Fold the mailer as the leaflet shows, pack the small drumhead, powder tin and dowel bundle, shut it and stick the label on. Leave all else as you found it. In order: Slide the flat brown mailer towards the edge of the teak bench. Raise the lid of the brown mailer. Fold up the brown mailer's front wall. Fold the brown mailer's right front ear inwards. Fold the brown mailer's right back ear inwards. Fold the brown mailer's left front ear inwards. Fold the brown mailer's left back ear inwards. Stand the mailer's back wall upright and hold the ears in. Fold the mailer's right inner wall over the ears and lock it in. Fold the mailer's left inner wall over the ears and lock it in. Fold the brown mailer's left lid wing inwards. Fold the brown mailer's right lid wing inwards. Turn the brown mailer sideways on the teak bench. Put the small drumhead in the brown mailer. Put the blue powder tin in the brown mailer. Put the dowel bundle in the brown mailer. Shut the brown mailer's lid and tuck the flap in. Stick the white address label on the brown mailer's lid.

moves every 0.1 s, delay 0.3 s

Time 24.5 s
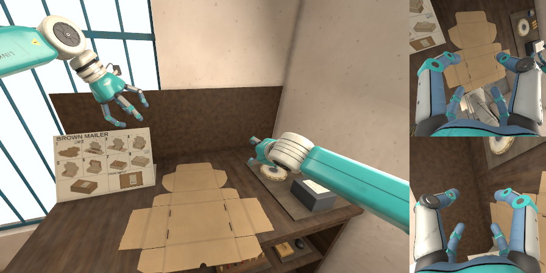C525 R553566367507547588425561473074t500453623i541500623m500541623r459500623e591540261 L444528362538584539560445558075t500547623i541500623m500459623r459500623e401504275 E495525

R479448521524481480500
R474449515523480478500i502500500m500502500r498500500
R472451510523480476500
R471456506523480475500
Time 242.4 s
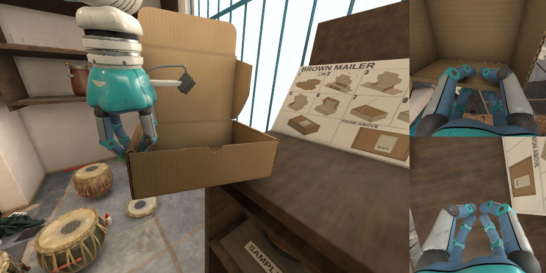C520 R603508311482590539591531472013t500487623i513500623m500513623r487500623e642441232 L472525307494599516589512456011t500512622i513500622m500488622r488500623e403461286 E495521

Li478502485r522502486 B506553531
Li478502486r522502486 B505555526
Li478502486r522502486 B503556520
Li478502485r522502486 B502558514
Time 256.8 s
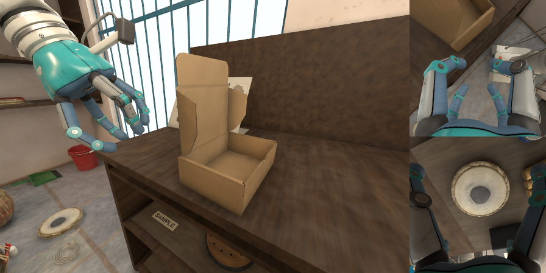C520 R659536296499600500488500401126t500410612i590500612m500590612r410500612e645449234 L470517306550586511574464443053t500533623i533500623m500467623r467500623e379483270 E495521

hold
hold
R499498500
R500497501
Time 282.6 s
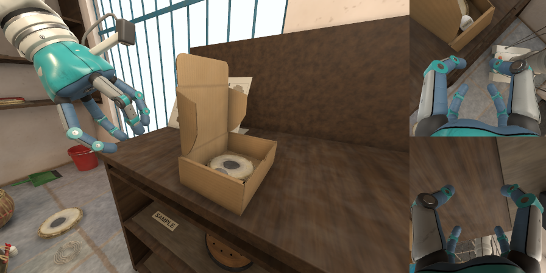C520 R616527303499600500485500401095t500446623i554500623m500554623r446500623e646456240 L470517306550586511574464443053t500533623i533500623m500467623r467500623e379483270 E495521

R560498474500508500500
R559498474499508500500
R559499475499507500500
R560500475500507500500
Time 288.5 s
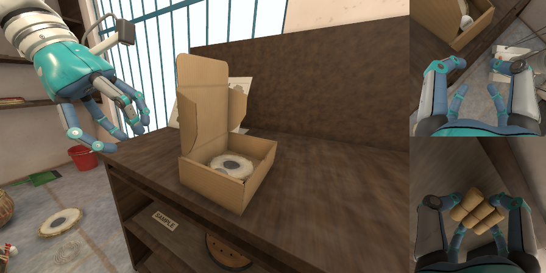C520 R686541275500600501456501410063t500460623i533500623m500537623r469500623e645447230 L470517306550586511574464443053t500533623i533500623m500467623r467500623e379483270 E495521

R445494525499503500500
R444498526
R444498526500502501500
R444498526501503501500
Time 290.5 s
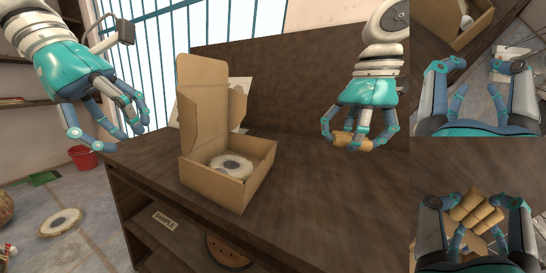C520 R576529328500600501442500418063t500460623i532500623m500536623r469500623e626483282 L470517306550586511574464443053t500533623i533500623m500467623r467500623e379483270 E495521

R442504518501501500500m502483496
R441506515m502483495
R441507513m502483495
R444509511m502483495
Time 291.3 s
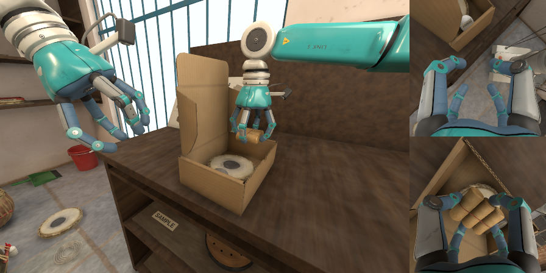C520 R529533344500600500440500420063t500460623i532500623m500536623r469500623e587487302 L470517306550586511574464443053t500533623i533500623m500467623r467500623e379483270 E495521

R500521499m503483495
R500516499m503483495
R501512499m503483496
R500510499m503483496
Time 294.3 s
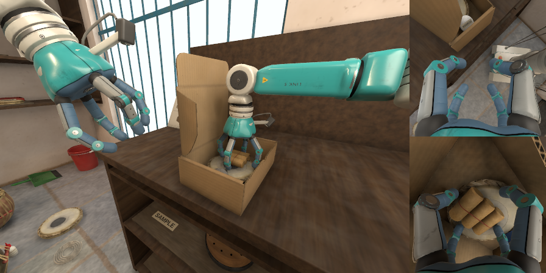C520 R526551345500600500440500420084t500453623i550500623m500551623r453500623e582495301 L470517306550586511574464443053t500533623i533500623m500467623r467500623e379483270 E495521

R501456499
R501451498
R500464499
R499485499
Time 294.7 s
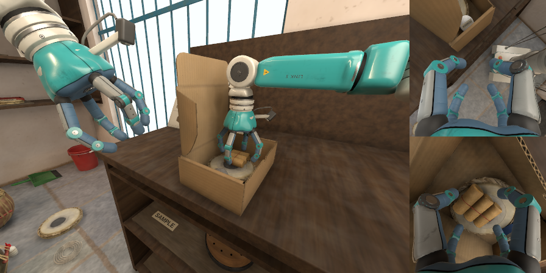C520 R526545345500600501440500420083t500453623i548500623m500549623r453500623e583492301 L470517306550586511574464443053t500533623i533500623m500467623r467500623e379483270 E495521

R500497499
hold
hold
hold
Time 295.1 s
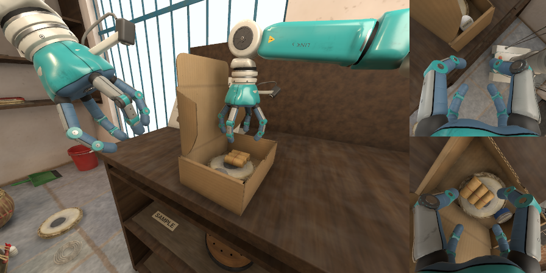C520 R526531345500600501440501420081t500453623i547500623m500547623r453500623e583485303 L470517306550586511574464443053t500533623i533500623m500467623r467500623e379483270 E495521

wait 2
R501499499
hold
R500499499
hold
R501495497500494500500t500494500i506500500m500506500r494500500 L499501504501497498500t500507500i508500500m500492500r492500500
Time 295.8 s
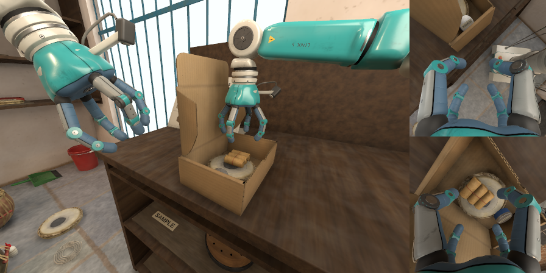C520 R526532345500600500440500420081t500453623i547500623m500547623r453500623e583486303 L470517306550586511574464443053t500533623i533500623m500467623r467500623e379483270 E495521

R505487491501479498500 L495506516503489494500t500510500i510500500m500490500r490500500
R508479486502466497500 L492511527506481490500
R509477484502461497500i502500500m500502500 L491514531507478488500
R510476484502460497500 L492514531506478488500
R510476485502460497500 L492513531506479489500
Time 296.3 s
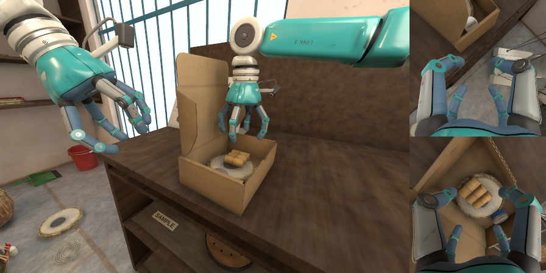C520 R527530343501600501452501412089t500448623i551500623m500551623r449500623e585484302 L469518309552584516577462448064t500539623i538500623m500462623r462500623e378484268 E495521

R508476486503461497500 L494514531507479489500
R506477487503461498500e515478496 L499516531506481490500
R504477490504461498500 L508520531505485492500
R503477493505461499500 L522525532503492496500
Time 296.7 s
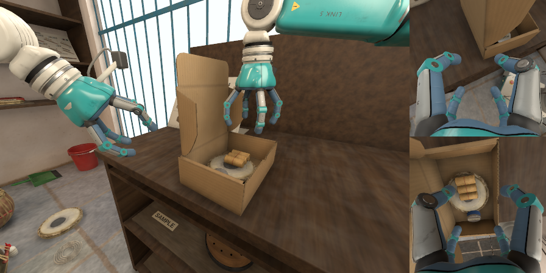C520 R531519337503600507516506401093t500447623i553500623m500553623r448500623e594477301 L465525326556570544583451472072t500543623i543500623m500457623r457500623e375496262 E495521

R501477494506461500500 L532530531
R500476496506461501500 L537530530
R498476496506461501500 L533526524
R497477498507461501500 L524517514
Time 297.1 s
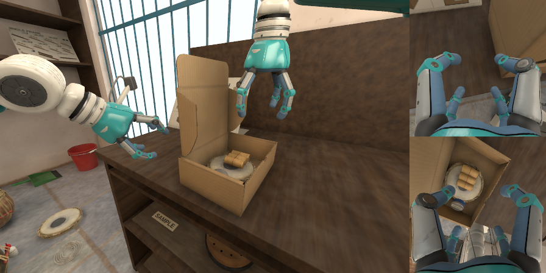C520 R533510333499599515568512427093t500447623i553500623m500553623r448500623e600470299 L470536340554562557582444484072t500543623i543500623m500457623r457500623e387508267 E495521

R492476502509463503500 L516509507
R481470511512470508500 L514506503
R471465520515477513500 L512505502
R464465526516481515500
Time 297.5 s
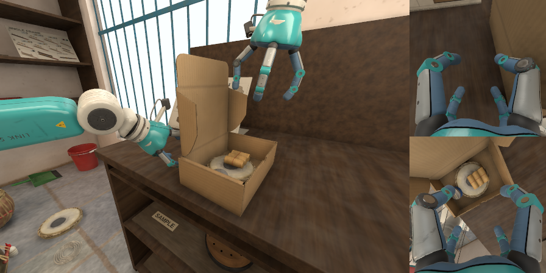C520 R531500333487597521596518477093t500447623i553500623m500553623r448500623e604467297 L482546349553562557582445484072t500543623i543500623m500457623r457500623e399513273 E495521

R460473529517485517500
R456490531517491519500
R463504527514497517500 L500499499
R480505514507499509500
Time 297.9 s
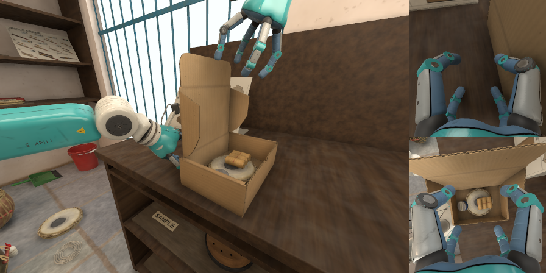C520 R517486342460586533592537516093t500447623i553500623m500553623r448500623e599467299 L486548350553562557582445484072t500543623i543500623m500457623r457500623e402514274 E495521

R494501503502500503500
hold
hold
R501511499503500503500
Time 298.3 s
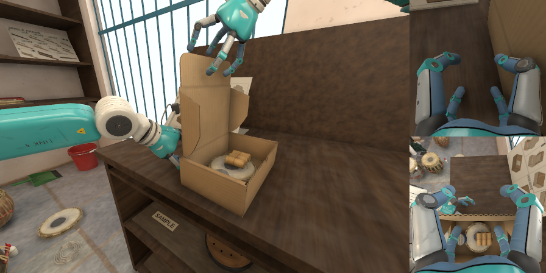C520 R505486352443571542582550527093t500447623i553500623m500553623r448500623e596474300 L486548350553562557582445484072t500543623i543500623m500457623r457500623e402514274 E495521

R502521498506500507500
R502524498508500511500
R499520499510500514500
R497516500513500518500
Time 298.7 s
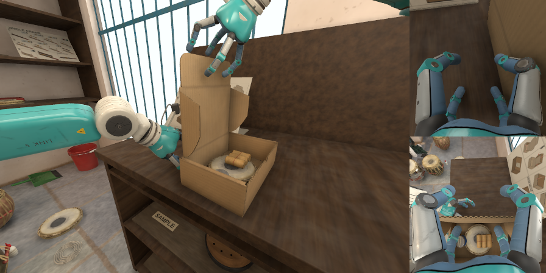C520 R505488352442569544581551528093t500447623i553500623m500553623r448500623e597476300 L486548350553562557582445484072t500543623i543500623m500457623r457500623e402514274 E495521

R497511501515500521500
R499509500516499522500t500501500
R501509498516499522500
R503510497517500522500t500503500m500499500
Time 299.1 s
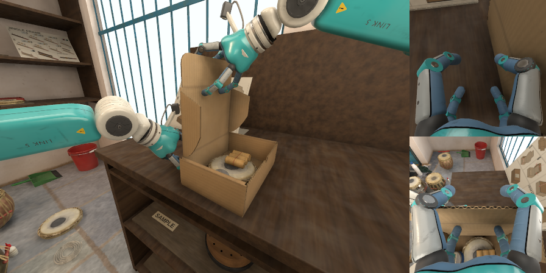C520 R504497352428544554567563538095t500445623i553500623m500554623r447500623e606495293 L486548350553562557582445484072t500543623i543500623m500457623r457500623e402514274 E495521

R504510496517500523500
R505512495517499523500t500503500i499500500e485558465 Lt500501500
R506513495517499523500t500503501 Lt500501501
R507516494518500523500r498500501
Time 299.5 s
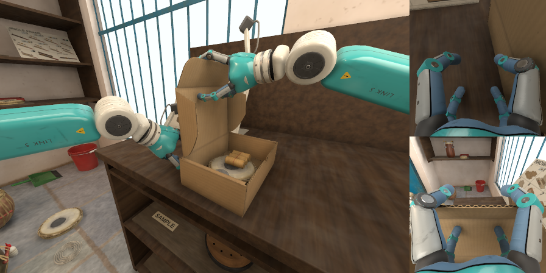C520 R505499352420506560546570554094t500446623i554500623m500553623r448500623e606518282 L486548350553562557582445484072t500542623i543500623m500457623r457500623e402514274 E495521

R509518493516500521500e492518485
R510519493506501508500r497500500e506504491
R511516493495501493500m500502500r496500500e518497492
R511514492490500486500
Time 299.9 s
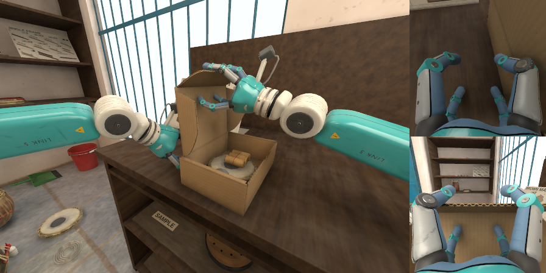C520 R508503349424466555522566572090t500448624i553500623m500551623r450500623e601532271 L486548350554562557582444484072t500543624i543500623m500457623r457500623e402514274 E495521

R511514492489500484500r499500500
R510514493488500483500t500502500r501500500
R510514494487500482500
R508515495486500481500 Lt500500499
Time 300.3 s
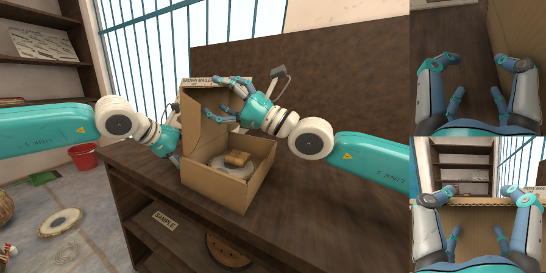C520 R512508346423472557526568569092t500447624i553500623m500553623r446500623e607531268 L486548350553562557582445484072t500543624i543500623m500457623r457500623e402514274 E495521

R506515496485501480500e510484508
R504513498485501479500t500503500e507479516 L500499500
R502511499486500480500t500504500i498500501e503478520
R500507500490500487500
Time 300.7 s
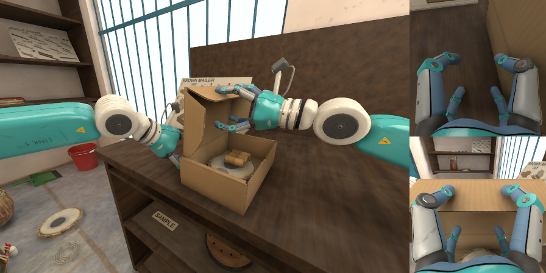C520 R517515343420507559546570554094t500446623i554500623m500553623r447500623e615526268 L486548350553562557582445484072t500543623i543500623m500457623r457500623e402514274 E495521

R500503500i497500501
Rt500504500
Rt500504500i496500500
hold
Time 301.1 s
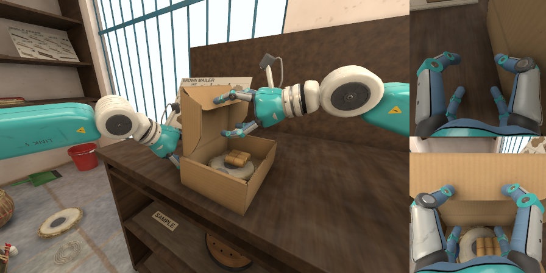C520 R518519342424532557561567544094t500446623i555500623m500553623r447500623e616520273 L486548350553562557582445484072t500543623i543500623m500457623r457500623e402514274 E495521

Ri496500500
R500498500498499497500t500506500i495500500m500495500r504500500
R503483498491498488500t500510500i489500500r510500500 Lt500500501
R507466497484498478500t500504500m500495500r504500500
R504457498480498472500i495500500m500495500r505500500
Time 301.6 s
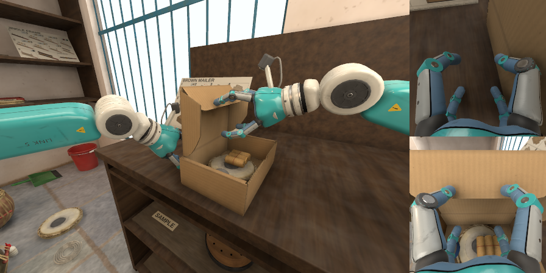C520 R518519342425534556562566543090t500449623i553500623m500552623r448500623e616519273 L486548350553562557582445484072t500543623i543500623m500457623r457500623e402514274 E495521

R499457500479499471500t500499500i496500500m500495500r504500500
R495457502480500472500m500495500
R493456504482500474500t500504500m500497500
R488454507487500479500t500514499i481500497m500481497r519500497
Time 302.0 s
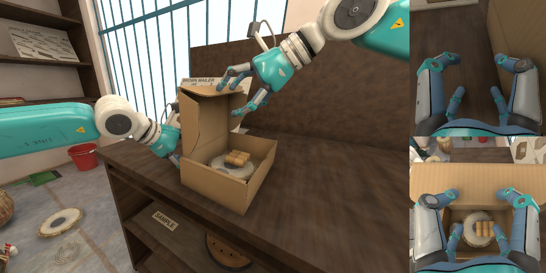C520 R520506341439567543580552531080t500453623i546500623m500547623r454500623e614500286 L486548350554562557582445484072t500543624i543500623m500457623r457500623e402514274 E495521

R483455511491500485500t500503500i499500500m500499500r501500500 Lt500500499
R474467517493500490500r496500500
R466481523495500492500m500508501
R463497525495500492500
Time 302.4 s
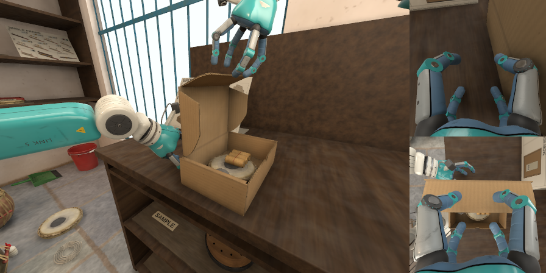C520 R516488343467591524593529521061t500461623i536500622m500536622r465500623e595474301 L486548350553562557582445484072t500543624i543500623m500457623r457500623e402514274 E495521

R467507523495501492500
R481518514495501491500
R495525505495501491500
R508523496495500492500
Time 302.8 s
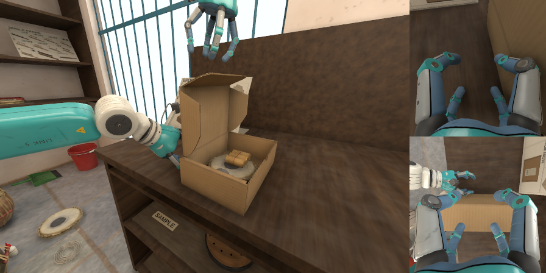C520 R501483354480597513597517519072t500457623i542500623m500542623r457500623e562458303 L486548350553562557582445484072t500543623i543500623m500457623r457500623e402514274 E495521

R516517489497500494500
R520513486497501496500
R520513486497501496500
R519514486497500496500e523506503 Le500500500
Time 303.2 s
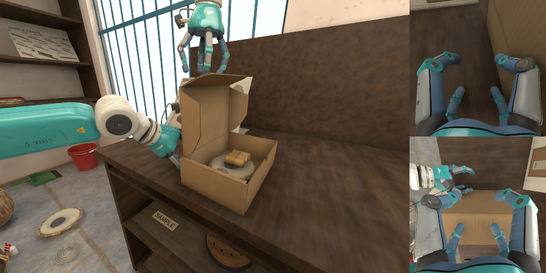C520 R503493353492599507598507518072t500457623i542500623m500543623r457500623e558461303 L486548350553562557582445484072t500543623i543500623m500457623r457500623e402514274 E495521

R518516487497500496500e524503501
R518518488e527503500
R517520488500500501500
R516522489502499503500
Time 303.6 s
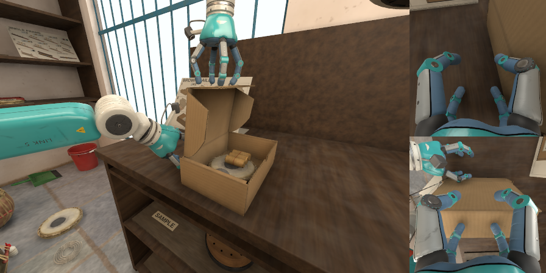C520 R511500347498600502598502517072t500457623i542500623m500543623r457500623e568464304 L486548350553562557582445484072t500543623i543500623m500457623r457500623e402514274 E495521

R516522489503500505500
R516520488504500506500
R517519487505500507500
R517519487505500508500
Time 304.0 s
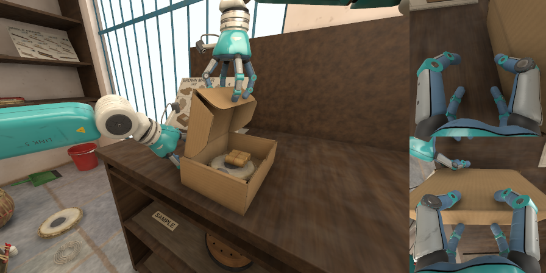C520 R517507343496600504598504518073t500457623i542500623m500543623r456500623e578467304 L486548350553562557582445484072t500543623i543500623m500457623r457500623e402514274 E495521

R516519488504500507500
R511514492502499504500t500502500r501500500
R505507497t500503500
hold
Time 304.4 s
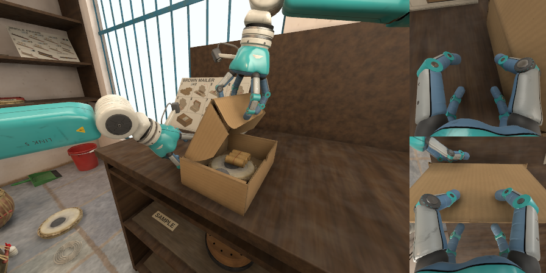C520 R524514338485598511598513518075t500455623i544500623m500544623r456500623e593473302 L486548350553562557582445484072t500543623i543500623m500457623r457500623e402514274 E495521

Rt500504500i497500500
R501502500500500500500
R506507496502500502500i497500500m500498500r502500500 L501498499
R511513492503500504500t500504500i497500500 L502499498
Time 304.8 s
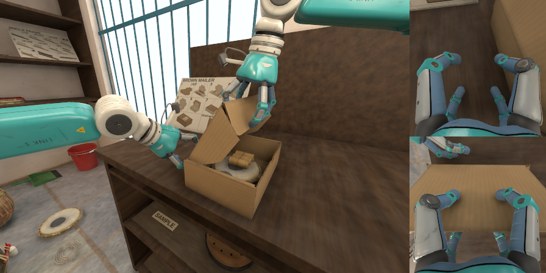C520 R526517337483598512597515518075t500455623i545500623m500544623r456500623e599476300 L486548350553562557582445484072t500543623i543500623m500457623r457500623e402514274 E495521

R514517490503499505500m500497500 L503499497
R513518490504499505500t500504500i497500500 L502499498
R510520492504500506500r502500500 L501498499
R508519494504500506500i496500500
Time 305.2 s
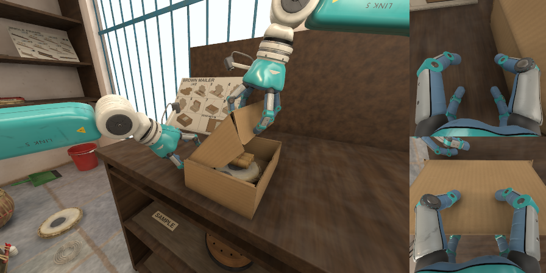C520 R529522334478596515596519519074t500456623i544500623m500544623r456500623e606480296 L487548350553562557582445484072t500543623i543500623m500457623r457500623e402514274 E495521

R505512497m500496500r503500500
hold
R500501501501500500500
Rm500496500
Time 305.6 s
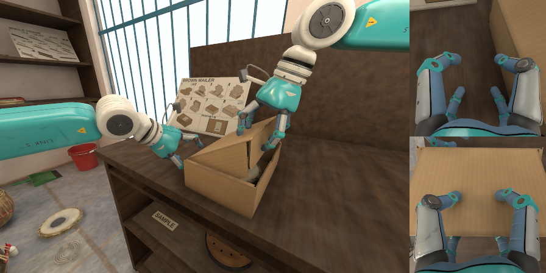C520 R533529331471594520595525521073t500458623i544500623m500544623r456500623e613484292 L487547349553562557582445484072t500543623i543500623m500457623r457500623e402514274 E495521

Rm500495500
R500500501t500501500
R502504499499500499500i496500500
R504509498499500498500i495500500
